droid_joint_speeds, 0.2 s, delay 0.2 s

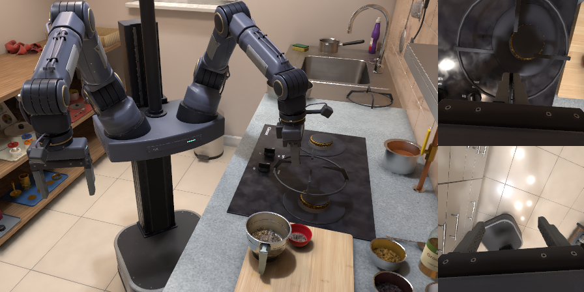R joints -3 35 -31 67 -2 74 -1, 534 -399 160, 0 0 -100, -35 -93 0, 90. L joints -28 52 -37 66 1 64 48, 616 183 115, 11 12 -99, 72 -70 -1, 6. Torso joints 564. Base. Camera 1273 -422 652, -76 42 -49, 48 88 1

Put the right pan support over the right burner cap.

[0.00, 0.00, 0.00, 0.00, 0.00, 0.00, 0.00, 0.18, 0.08, 0.14, 0.03, -0.24, 0.03, 0.09, 0.00, 1.00, 0.000, 0.000, 0.000, 0.00]
